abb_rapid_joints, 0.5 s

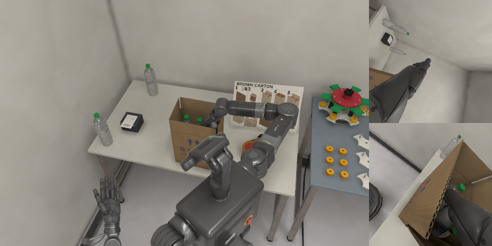R joints 79 82 -82 115 85 -64 5, 385 -358 1001, -20 -11 -97, 86 46 -23, 40, tips 15 17 124, 23 73 125, 7 72 125, -10 41 58, -22 41 53. L joints -11 12 25 130 123 -43 76, 346 251 1220, 11 -48 87, -92 27 27, 28, tips 56 -104 74, 26 -140 101, 4 -154 102, -18 -145 97, -40 -123 85. Torso joints 359. Base. Camera -356 392 2228, 54 -42 -73, -68 -73 -7
T_ROB_R: MoveAbsJ [78.7,81.7,-82.0,114.6,85.1,-63.7,5.0], vmax, fine, tool0;
T_ROB_R: g_MoveTo 40.3;
T_ROB_R: Set_thumb [15.3,17.2,124.0];
T_ROB_R: Set_index [23.3,72.7,125.2];
T_ROB_R: Set_middle [6.9,72.3,125.0];
T_ROB_R: Set_ring [-9.8,40.7,58.0];
T_ROB_R: Set_little [-21.9,41.2,52.8];
T_ROB_L: MoveAbsJ [-11.4,12.3,24.6,130.1,122.9,-43.5,76.3], vmax, fine, tool0;
T_ROB_L: g_MoveTo 28.4;
T_ROB_L: Set_thumb [55.7,-103.7,74.3];
T_ROB_L: Set_index [26.1,-140.4,100.8];
T_ROB_L: Set_middle [4.5,-153.8,101.7];
T_ROB_L: Set_ring [-18.1,-145.4,96.9];
T_ROB_L: Set_little [-40.4,-123.0,85.0];
Set_torso [359.2];
Set_base [0.0,0.0,0.0];

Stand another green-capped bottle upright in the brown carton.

T_ROB_R: MoveAbsJ [84.1,81.9,-82.3,114.7,87.9,-67.8,4.8], vmax, fine, tool0;
T_ROB_R: g_MoveTo 43.3;
T_ROB_R: Set_thumb [15.3,17.8,124.0];
T_ROB_R: Set_index [23.3,76.1,125.1];
T_ROB_R: Set_middle [6.4,76.2,125.3];
T_ROB_R: Set_ring [-9.7,40.6,64.5];
T_ROB_R: Set_little [-21.3,39.3,59.3];
T_ROB_L: MoveAbsJ [-11.5,12.0,24.6,129.8,123.0,-43.9,75.9], vmax, fine, tool0;
T_ROB_L: g_MoveTo 28.3;
T_ROB_L: Set_thumb [55.0,-103.7,74.3];
T_ROB_L: Set_index [26.4,-143.3,97.0];
T_ROB_L: Set_middle [4.5,-153.7,101.9];
T_ROB_L: Set_ring [-18.1,-145.3,97.0];
T_ROB_L: Set_little [-39.6,-122.6,85.4];
Set_torso [361.4];
Set_base [0.3,0.0,0.0];
